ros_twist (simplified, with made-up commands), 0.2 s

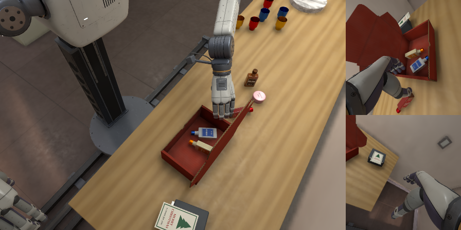R 408 -473 313, 0 0 -100, 100 0 0, 96, tips 15 -12 123, 21 106 124, 4 106 125, -13 107 122, -28 104 102. L 541 117 113, 14 10 -99, -59 80 0, 58, tips 15 -10 124, 22 -84 125, 4 -83 125, -12 -84 122, -28 -86 110. Base. Camera 705 -334 823, -33 39 -86, 76 65 0

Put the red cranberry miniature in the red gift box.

right_twist: {linear: {x: 0.000, y: 0.000, z: 0.000}, angular: {x: 0.00, y: 0.00, z: 0.00}}
right_gripper: {position: 0.096}
right_thumb: {thumb_x: 0.000, thumb_y: 0.000, thumb_z: 0.000}
right_index: {index_x: 0.000, index_y: 0.000, index_z: 0.000}
right_middle: {middle_x: 0.000, middle_y: 0.000, middle_z: 0.000}
right_ring: {ring_x: 0.000, ring_y: 0.000, ring_z: 0.000}
right_little: {little_x: 0.000, little_y: 0.000, little_z: 0.000}
left_twist: {linear: {x: 0.012, y: 0.153, z: -0.033}, angular: {x: -0.38, y: 0.43, z: 0.38}}
left_gripper: {position: 0.058}
left_thumb: {thumb_x: 0.000, thumb_y: 0.000, thumb_z: 0.000}
left_index: {index_x: 0.000, index_y: 0.000, index_z: 0.000}
left_middle: {middle_x: 0.000, middle_y: 0.000, middle_z: 0.000}
left_ring: {ring_x: 0.000, ring_y: 0.000, ring_z: 0.000}
left_little: {little_x: 0.000, little_y: 0.000, little_z: 0.000}
cmd_vel: {linear: {x: 0.000, y: 0.000}, angular: {z: 0.00}}
